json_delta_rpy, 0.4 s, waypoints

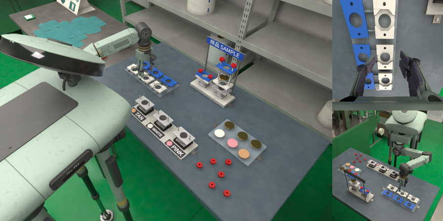R 685 184 82, -1 0 -100, -98 21 1, 62. Base. Camera -110 -538 899, 55 40 -73, 59 -81 0

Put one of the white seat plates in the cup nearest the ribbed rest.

{"arm": {"position": {"x": 12.0, "y": 16.8, "z": -16.1}, "rotation": {"roll": 0.4, "pitch": -0.4, "yaw": 0.0}}}
